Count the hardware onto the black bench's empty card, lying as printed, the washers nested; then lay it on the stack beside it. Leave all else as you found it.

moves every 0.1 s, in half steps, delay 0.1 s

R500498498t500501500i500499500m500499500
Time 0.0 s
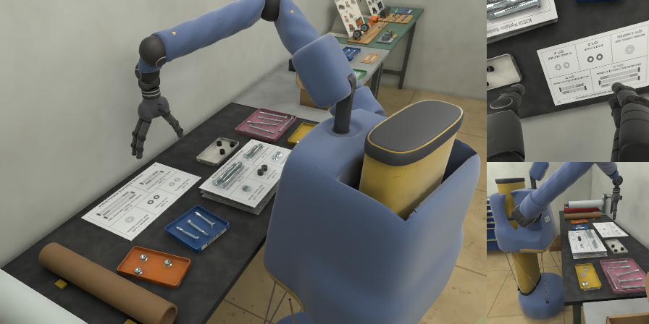C533 R419676554501600500427500432152t500408677i515590678m485590678e519568593

R512500506t500509500i500491500m500491500
R530504521500502500500t500512500i500488500m500488500
R551506539500506500500t500511500i500489500m500489500
R567508555500508500500t500509499i500490499m500490499e559504551
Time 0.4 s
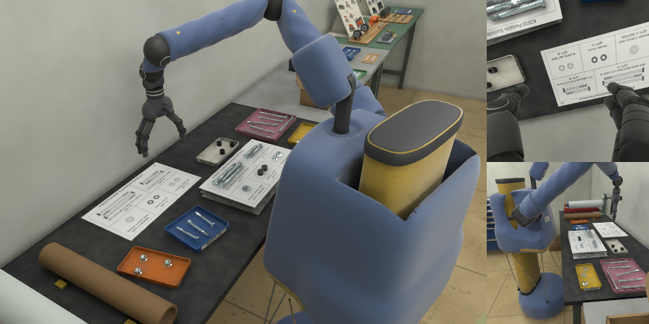C533 R424678558500600500426500433136t500420677i515579679m485579679e525569598

R579510565500508500500t500507500i500489500m500489500e573504557
R585512568502506498500t500506500i500489500m500489500e577508559
R585512568502508498500t500506500i500489500m500489500e579512557
R585512568500508498500t500507500i500489500m500489500e583512554
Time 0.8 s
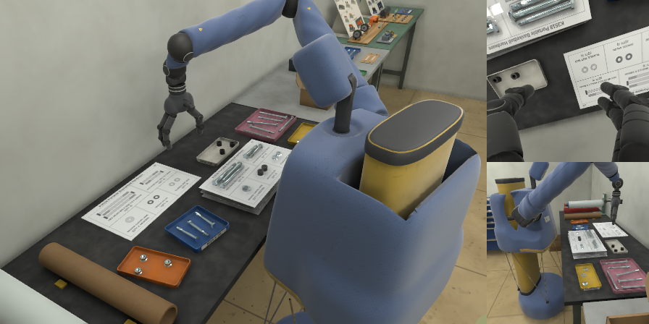C533 R442681573500600500422500438116t500428677i515566678m485566678e542570611

R585512570500508498500t500507500i500489500m500489500e587490534
R587514570502508498500t500508500i500489500m500489500e590480522
R585512568502508498500t500508500i500488500m500488500e590492526
R587512568500508498500t500509500i500488500m500488500e589510536
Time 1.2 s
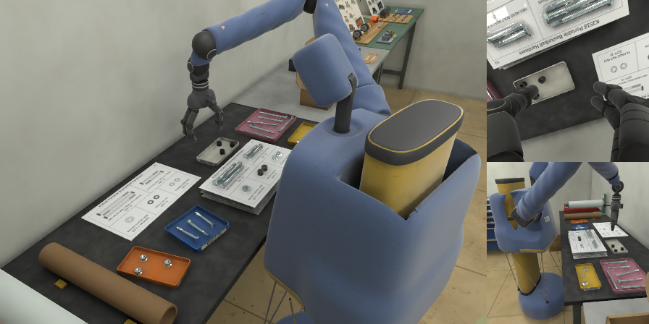C533 R460684588501600501418501442093t500437677i515553678m485553678e562568618

R585512570500508498500t500509500i500488500m500488500e589518538
R585512570502508498500t500509500i500488500m500488500e589520534
R587512570502508498500t500509500i500488500m500488500e589520530
R585512568502508498500t500511500i500488500m500488500e589522528
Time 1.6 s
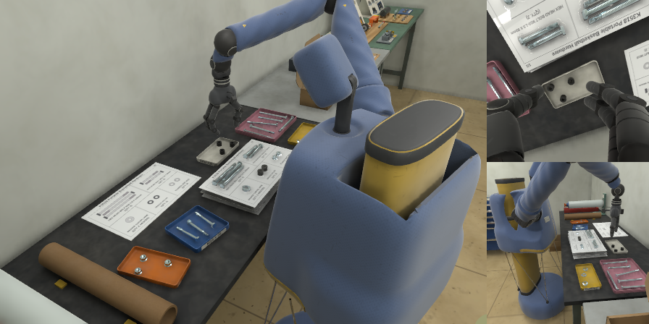C533 R479687603501600500415501447069t500448677i515539678m485539678e582571625

R585512570502508498500t500511500i500487500m500487500e590524524
R585512570502508498500t500512500i500487500m500487500e590526520
R587512570500508498500t500512500i500487500m500487500e590526518
R587512570500508498500t500513500i500493500m500493500e588530516
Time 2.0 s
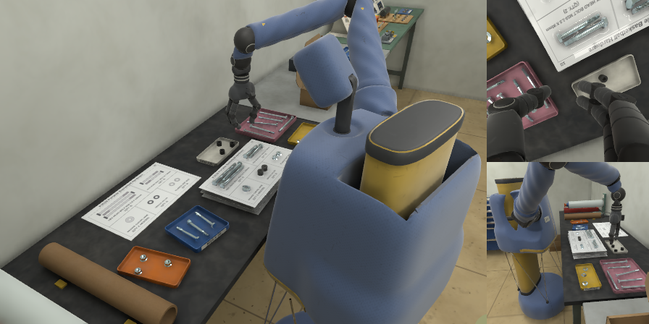C533 R495690617501600500413501451044t500459677i515526678m485526678e597575628

R585512570502508498500t500513500i500494500m500494500e586532512
R585512568504508498500t500513500i500496500m500496500e584534508
R587512568502508498500t500506499i500498499m500498499e584534506
R585510570502508498500t500506498i500493498m500493498e580534503
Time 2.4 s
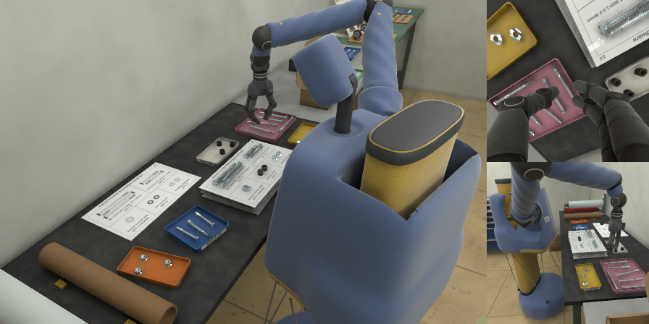C533 R514693632501600500410501457021t500475677i515518679m485518679e616582631

R585512570502508498500t500505500i500499500m500499500e578536501
R587512570502508498500t500505499i500497499m500497499e576540499
R585510568502508498500t500510497i500494498m500494498e570542499
R581510568502508498500t500502500i500502500m500502500e566540497
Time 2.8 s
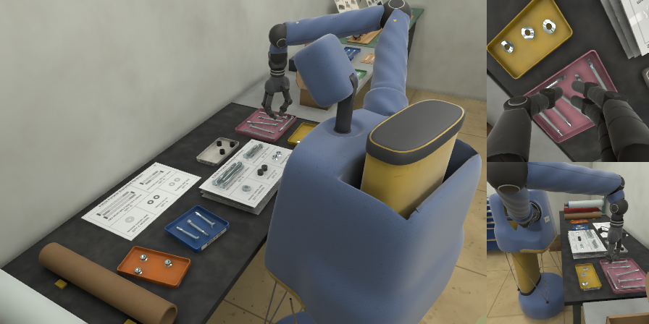C533 R534697649501600500407501462010t500482675i515514677m485514677e638592630

R573508561504508498500i500503501m500503501e556534495
R565508551504506498500e546530495
R551506541502506498500t500498501
R539502531
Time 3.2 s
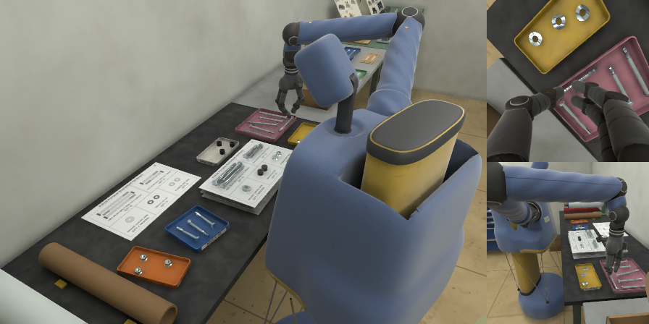C533 R548699660501600500406501467012t500482676i515516678m485516678e649598629

R524500518502502498500
R510498506
hold
hold
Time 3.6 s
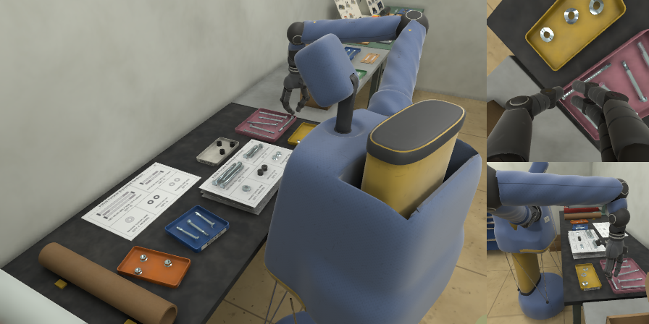C533 R552700663502600501405502468012t500482676i515517678m485517678e651600629

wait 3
R498494496
R498492496
hold
hold
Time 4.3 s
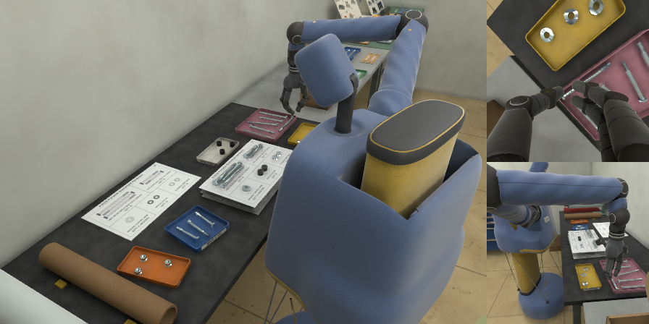C533 R551699663502600501405502468012t500482676i515517678m485517678e651600629

hold
B496500502
B484498507
B469496513
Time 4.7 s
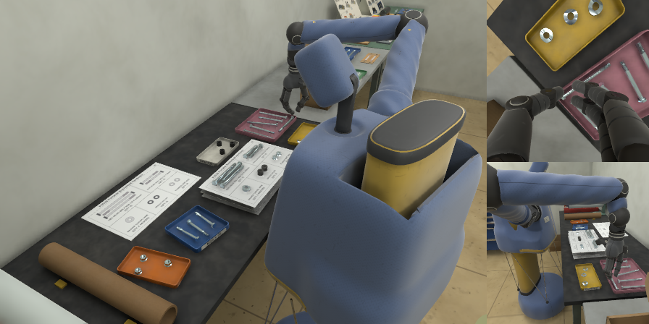C533 R551700661503600501406503467012t500482676i515517678m485517678e652600628

B456495519
B447494522
B442493524
B443493524
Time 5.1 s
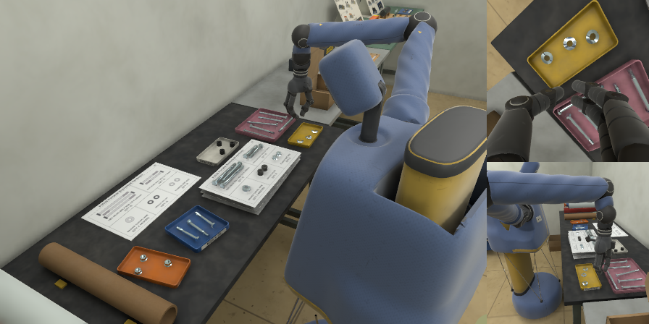C533 R556699646502600501408502461012t500482676i515517678m485517678e658600619

B449494522
R498500500 B459495518
B471497512
hold
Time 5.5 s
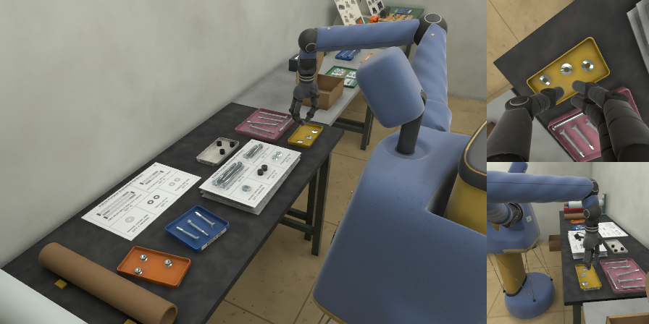C533 R559699635502600501410502457012t500482676i515517678m485517678e661600614

hold
hold
hold
hold
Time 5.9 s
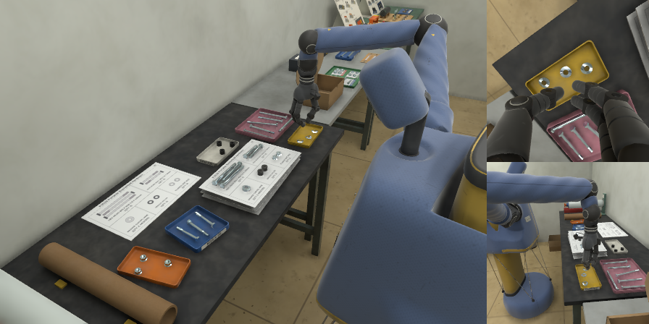C533 R559700634502600501410503456012t500482676i515517678m485517678e662600612

hold
hold
hold
R508514486
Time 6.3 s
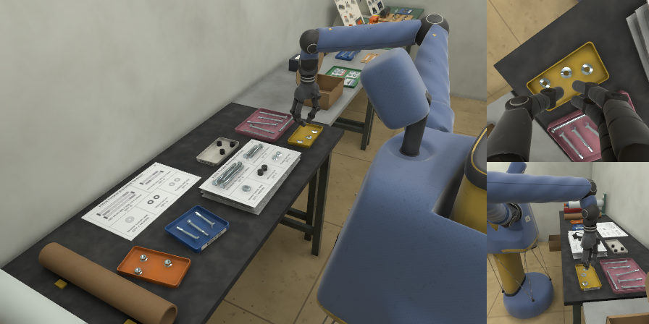C533 R560699634502600501410502456012t500482676i515517678m485517678e663600612

R516532474
R517544472
R512544478
R506536486e506516504
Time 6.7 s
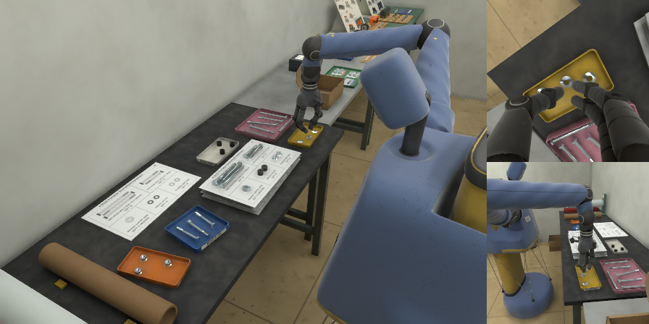C533 R563708629502600501410503456012t500482676i515517678m485517678e666605614

R502526494e500512504
R500510496
hold
hold
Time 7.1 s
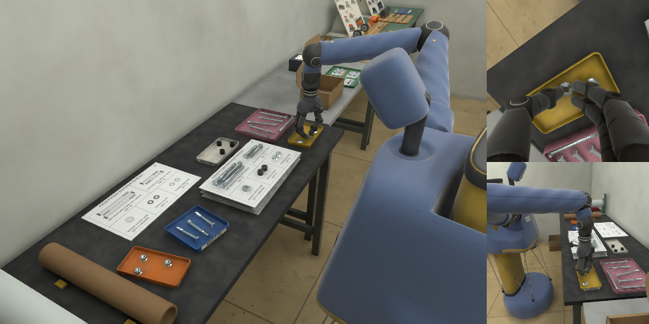C533 R563712629502600501410503456013t500482676i515517678m485517678e666606614

hold
R500498498
R500502498
R500504498
R500504498
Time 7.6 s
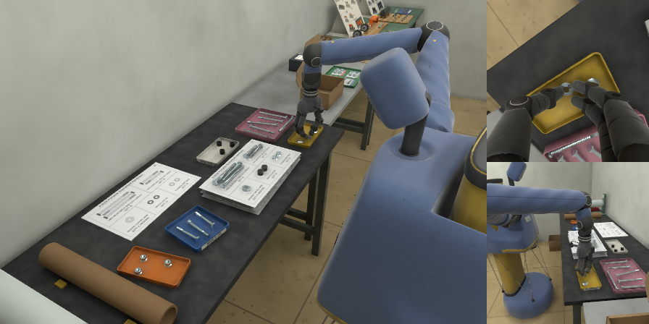C533 R563713629502600501410502456013t500482676i515517678m485517678e666607614

R500504498
R500506496
R500496498
hold
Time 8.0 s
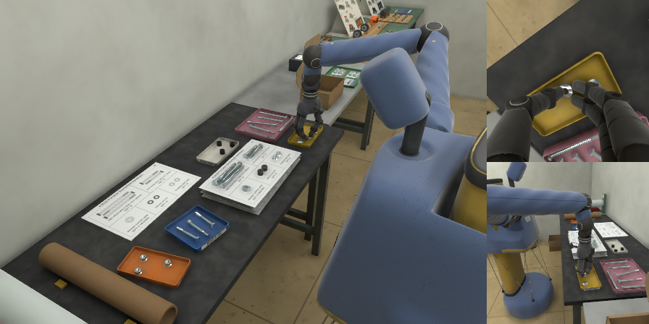C533 R563714629502600501410503456012t500482676i515516678m485517678e666607614

hold
R500498496
hold
hold
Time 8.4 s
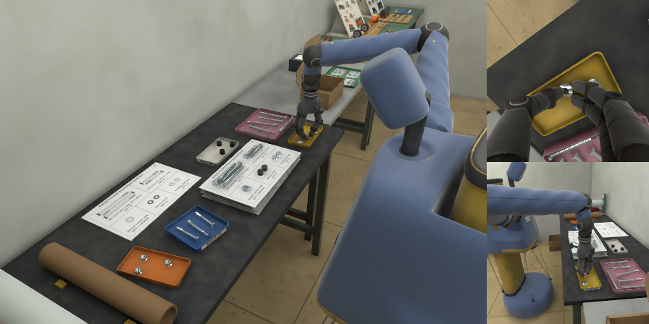C533 R563713629502600501410503456013t500481676i515517678m485517678e666607614

hold
Rt500502500i500498500m500498500
Rt500504500i500496500m500496500
Rt500504500
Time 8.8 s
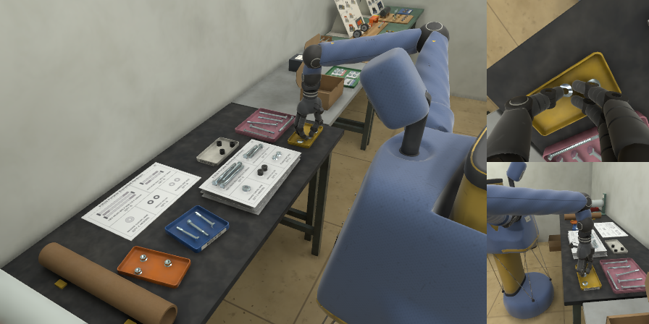C533 R563713629502600501410503456011t500482676i515516678m485516678e666607614

Rt500505500i500496500m500496500
Rt500505500i500501500m500495500
Rt500505500i500501500m500501500
Rt500505500m500501500
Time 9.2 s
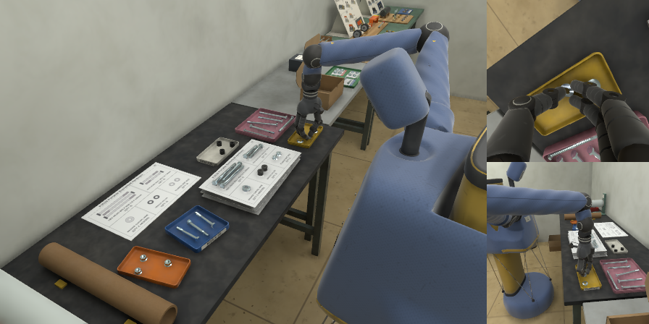C533 R563713629502600501410503456005t500486677i515514678m485512678e666607614

Rt500502499i500498500m500498499
Rt500504498i500495499m500494499
Rt500507496i500493497m500492497
Ri500493497
Ri500495498
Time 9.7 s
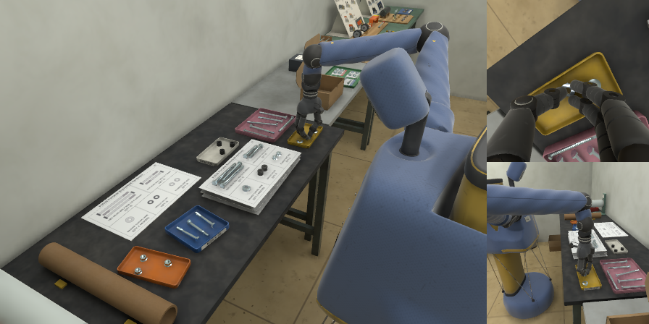C533 R563713629502600501410503456001t500488676i515512677m485511678e666607614

Rm500494498
hold
hold
R502476496
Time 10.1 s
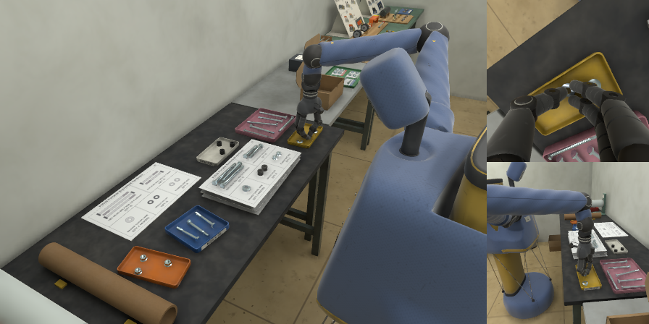C533 R563713629502600501410503456001t500488676i515512677m485511678e666607614

R500450496
R490424490t500504498i500497499m500496498e496466488
R478414480t500505498e480444484
R453424461t500504498e456438487
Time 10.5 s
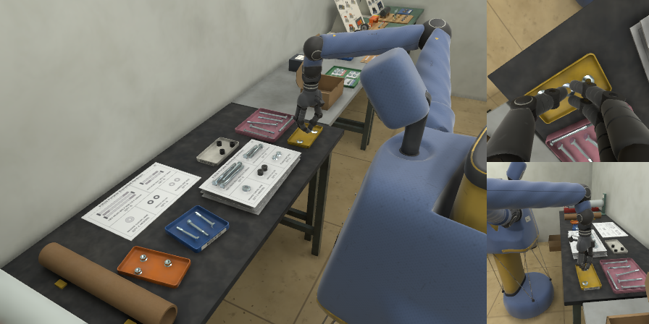C533 R561700627502600501410502456001t500488676i515512677m485511678e665600612

R431446447t500505498m500495498e436446495
R419470438t500506498i500496499e422456501
R415486434t500507497i500495498m500494497e418464502
R413496432e414468500
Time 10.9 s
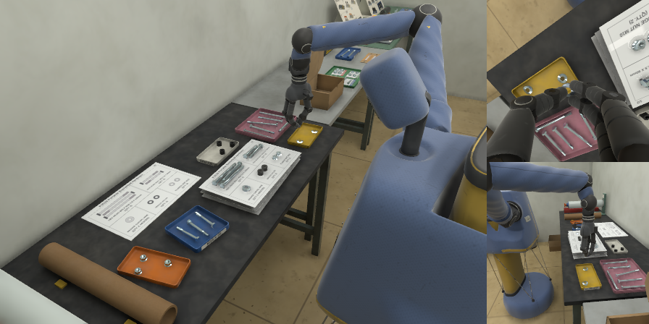C533 R545692615503600502410503456001t500488676i515512678m485512678e649588611

R411498430m500494498e412472500
R411498430e412478498
R413498430e412480496
R411498432e410484494
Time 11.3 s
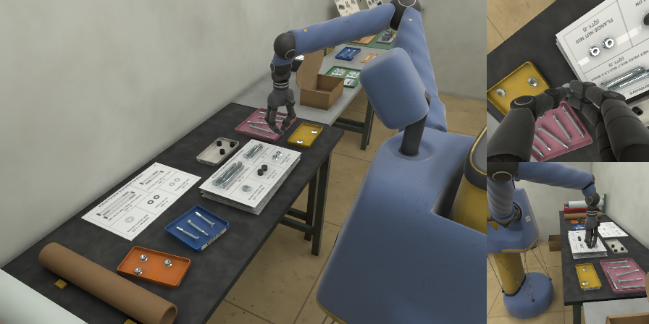C533 R526693601503600502410504457001t500488676i515512677m485511678e629581609

R411496432e410486492
R413498432e410490490
R413498430e408490486
R411498432e408492482
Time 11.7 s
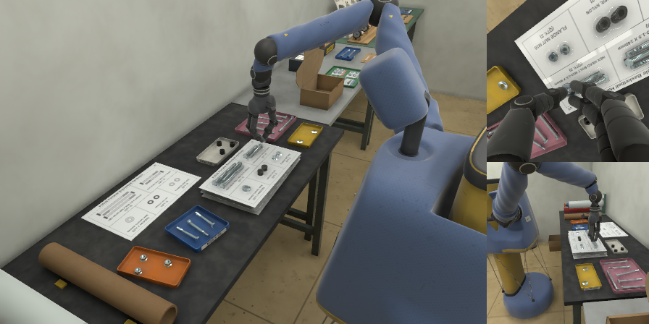C533 R508692587503600502410504456001t500488676i515512677m485511678e608577606

R411498432e406494480
R413498432498500502500e408498478
R413498432e408498474
R413498432e409500470
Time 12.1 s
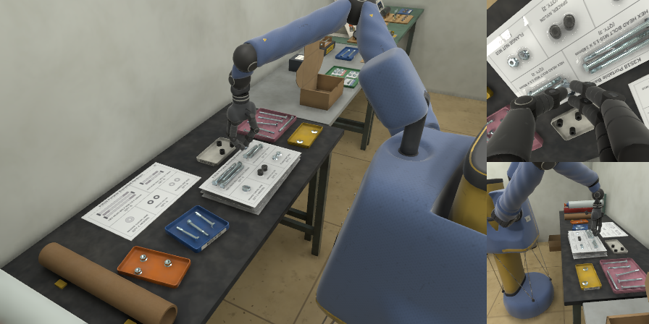C533 R489693573503600501410503457001t500488676i515512677m485511678e587574600

R413496430e409502466
R413496430e411504464
R413498432e411506460
R413498432t500505498i500496499m500495498e411508458
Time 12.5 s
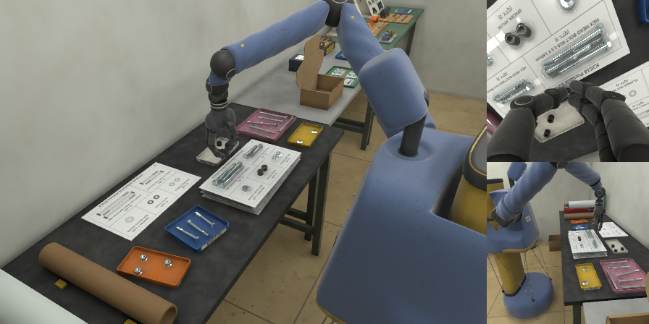C533 R472692561503600501410503457001t500488676i515512677m485511678e572574593

R413498432t500506498e413510454
R413498430t500505498e413512450
R413498430t500506498i500495498e415512446
R413496432t500505498i500496498e417512442
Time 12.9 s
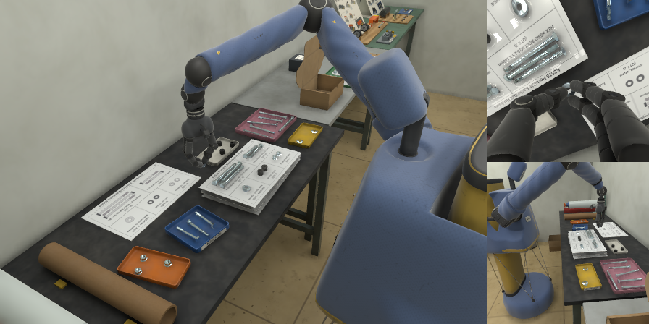C533 R453693547503600501410503457001t500488676i515513678m485511678e553575583

R415498432t500506498i500495498e419516440
R413498432t500506497e419518436
R413498430e421518431
R413498430t500505498e423520427
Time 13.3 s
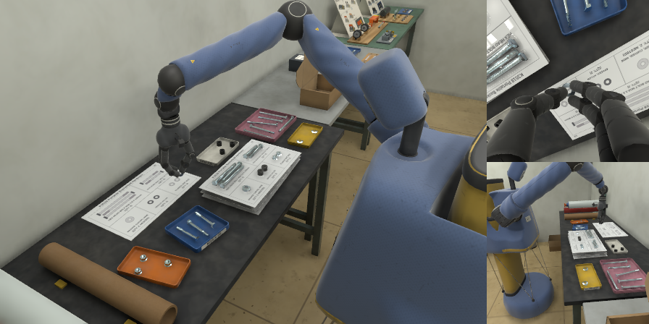C533 R432692531503600501410503457001t500488676i515512678m485511678e531577565

R415498432t500506498e423524423
R413498432t500505498i500496498e426526419
R413502432500500502500t500506497i500495498e428530413
R417508434e430536413
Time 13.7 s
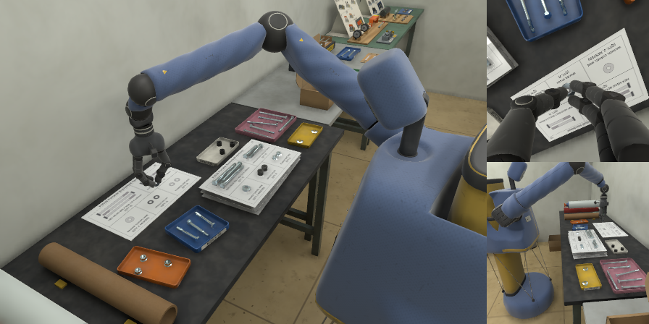C533 R414693518503600501410503457001t500488676i515512678m485511678e516582546

R425516441e436540419
R437526451e445542433
R453534461
R466534473
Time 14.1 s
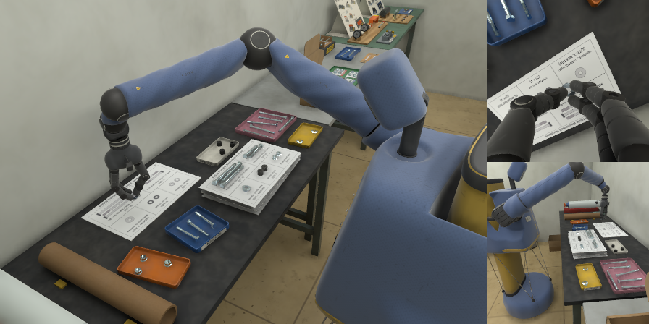C533 R400698507503600501410503457001t500488676i515512678m485511678e504590531

R478530484
R490516492t500504499i500497499m500496499
hold
hold
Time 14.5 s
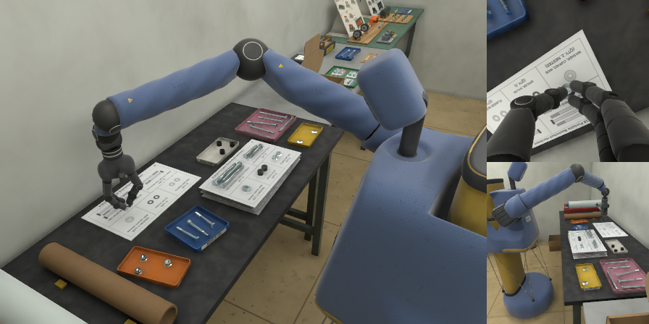C533 R396703505503600501410503457001t500488676i515512678m485511678e501594529

Rt500504498m500496498
hold
hold
hold
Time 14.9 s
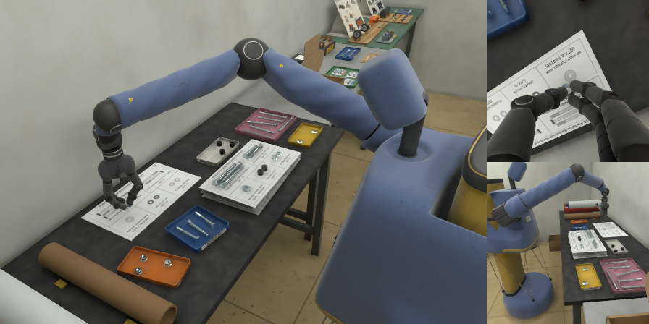C533 R396702505502600501410503457001t500488676i515512678m485511678e502593529

R504498500
hold
hold
hold
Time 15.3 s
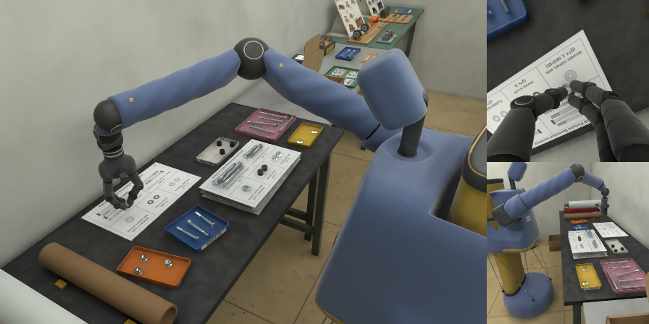C533 R397703505502600501410503457001t500488676i515512678m485511678e502593529

R506512488
R510526478
R510534476
R508534482
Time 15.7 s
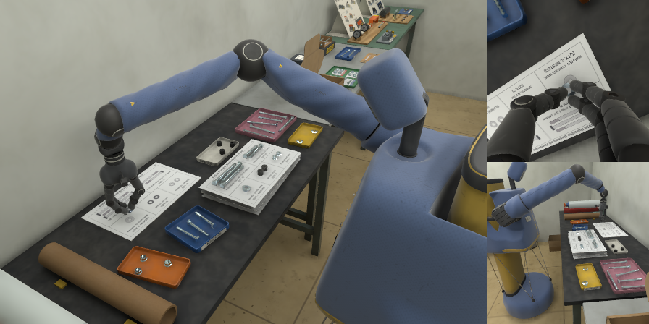C533 R398707502502600501410503457001t500488676i515512678m485511678e501596530

R506528488
R504522494
R502510498
hold
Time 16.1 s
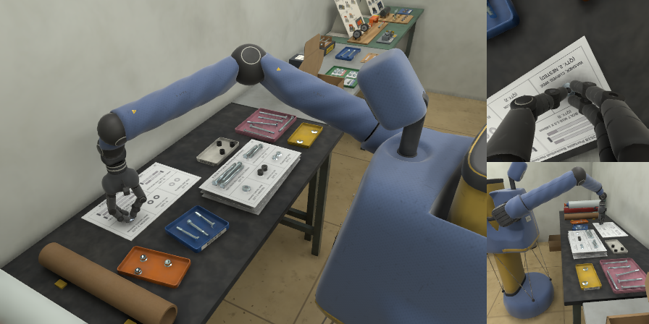C533 R399713500502600501410503457001t500488676i515512678m485511678e500599532

hold
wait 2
R502500500
R502504498
R502506498
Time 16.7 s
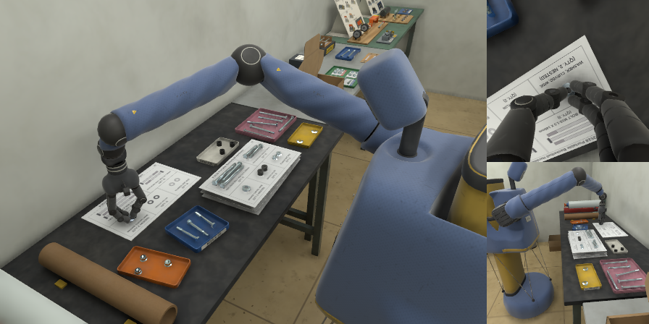C533 R399713500502600501410503457001t500488676i515512678m485511678e500599532

R502504498
R502498500t500505498i500496499
hold
hold
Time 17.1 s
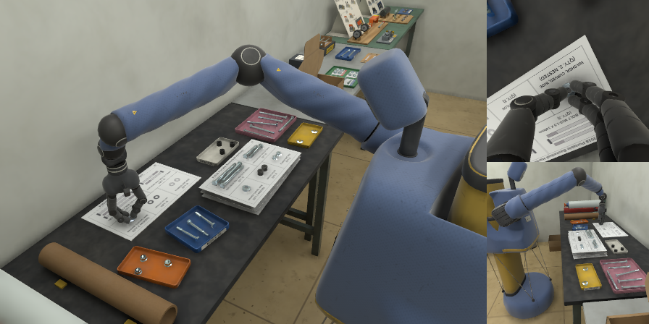C533 R399713500502600501410503457001t500488676i515512678m485511678e500599532

R502498498
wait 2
Rt500504498i500497498m500497498
Rt500499499i500500499m500500499
Rt500495501i500503500m500504500
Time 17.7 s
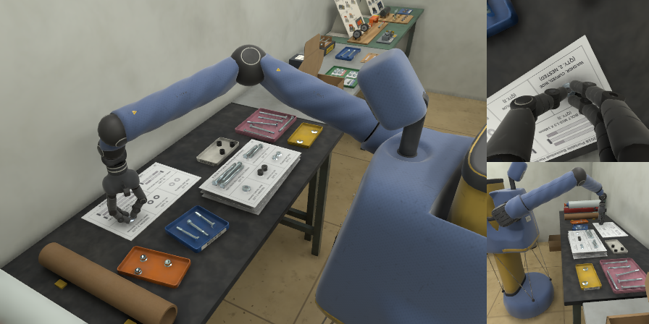C533 R399713500502600501410503457001t500488676i515513678m485511678e500599532

Rt500493501i500504500m500506500
Rt500493501i500505501m500507500
Rt500494501
Rt500498500m500502500
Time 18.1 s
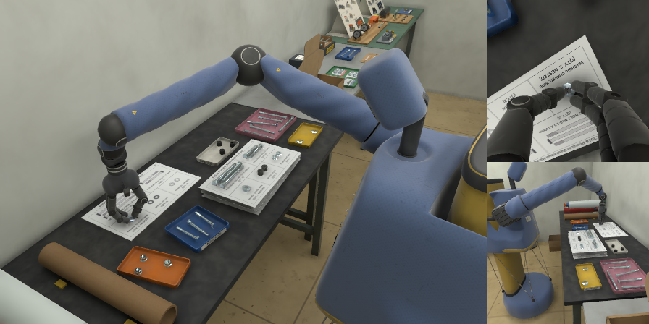C533 R399713500502600501410503457012t500482676i515516678m485517678e500599532

hold
R502484498t500501500m500499500
R502460498500498500500
R506434504500490500500
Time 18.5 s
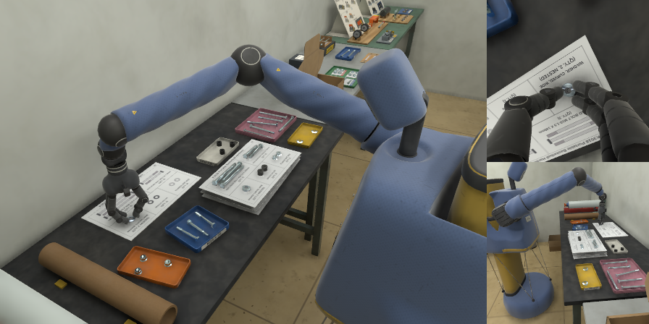C533 R399711500502600501410503456014t500481677i515517678m485518678e501597532

R518416512500476500500
R540418527500468500500e540434515
R565436543500464500500e555432543
R583462560500462498500e565444567
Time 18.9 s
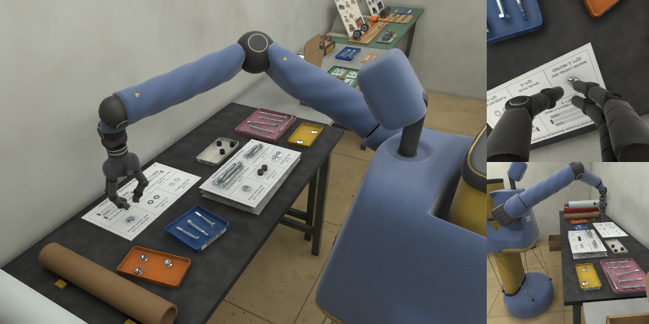C533 R402697503502600502417502444013t500481677i515517678m485517678e506587533

R589482568500462498500e569456579
R591494568500462498500e569464579
R593498566500460498500e571466575
R593498566500462498500e575468571
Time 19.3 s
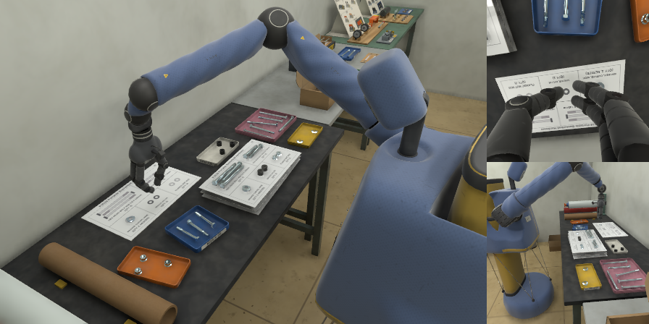C533 R423693518501600502439503421013t500481677i515517678m485517678e526574553

R591498566500462498500e575472565
R589498566500462498500e577474561
R591498566500462498500e577476557
R591496564500462498500e579476553
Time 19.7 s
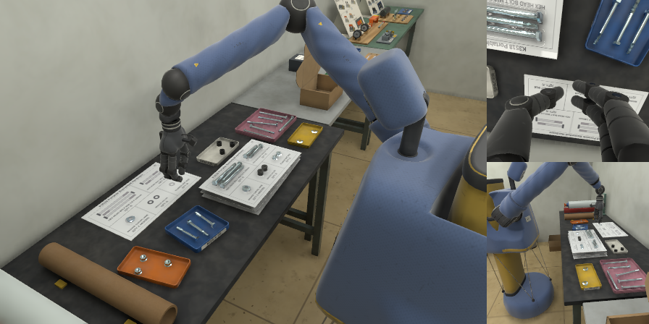C533 R442693533500600502464502407013t500481677i515517678m485517678e543567567

R591498566500462498500e581478550
R589496564500462500500e583480548
R591498566502462498500e583484546
R591496566502462498500e585486542
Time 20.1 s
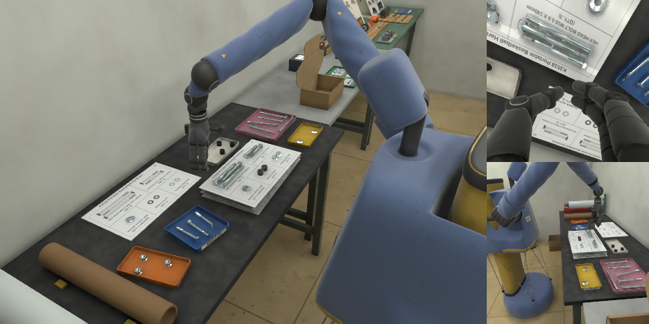C533 R462693547499600502492502400013t500481677i515517678m485517678e562562577

R589498564500462498500e587504556
R591496566500464498500e591518566
R591498566502464498500e593534574
R591498566502462498500e595536568
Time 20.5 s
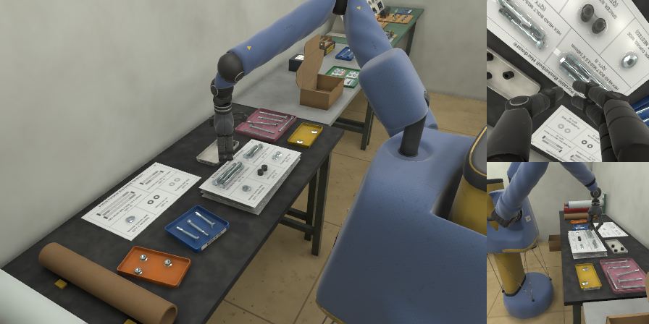C533 R481693561499600502520502402013t500481677i515517678m485517678e583565591

R589498566502462498500e597542566
R591496566502462498500e601546562
R591496566502462498500e601534546
R589496564500462498500e601520528
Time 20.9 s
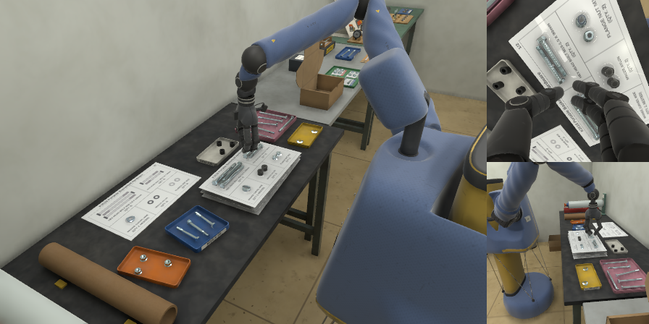C533 R501693576498600502547503412013t500481677i515517678m485517678e606573603

R589496564502462498500e602516520
R591498566502462498500e604520518
R591498566502462498500e604524516
R591496568502462498500e604528512
